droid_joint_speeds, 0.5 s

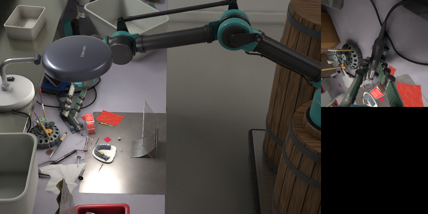R joints 91 64 104 25 72 -136, 293 -1004 41, 40 -32 -86, -54 68 -50, 26. Camera 1762 -605 1294, -77 -4 -64, -6 100 1

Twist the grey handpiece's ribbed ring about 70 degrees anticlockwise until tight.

[-0.07, 0.33, -0.46, -0.29, 0.25, 0.21, 0.86]
